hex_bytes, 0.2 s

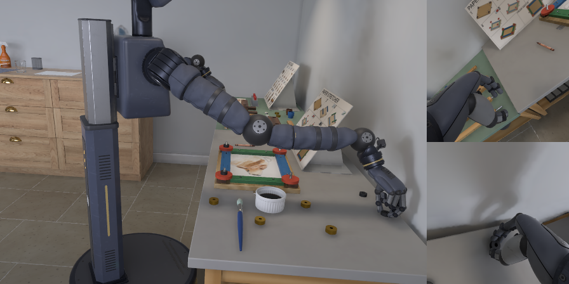R 535 485 911, 0 100 0, 66 0 -75, 15, tips 15 30 125, 24 57 126, 7 62 125, -10 40 64, -21 40 58. L 28 350 1751, 0 100 0, -99 0 15, 34, tips 15 -22 124, 24 -71 125, 7 -71 125, -10 -40 66, -22 -39 60. Base. Camera 501, 1 31 95, 100 -4 0

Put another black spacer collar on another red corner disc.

7A76EA7028008117C5FF37F97EF8018008008007FB7EF7F58018017DF8028037EE800800800800800800A3F800800800800800800800800800800800800800800800800800800
